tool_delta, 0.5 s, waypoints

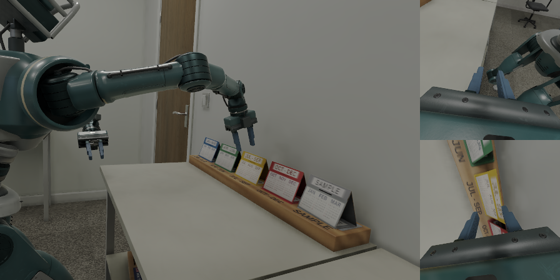R 144 164 1044, 29 94 16, 85 -34 42, 50. L -414 248 1061, 42 53 -74, -89 8 -45, 30. Base. Camera 340, 1 15 99, 100 -7 0

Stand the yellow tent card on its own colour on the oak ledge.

R503425461510499500500 L500500500 B500500500
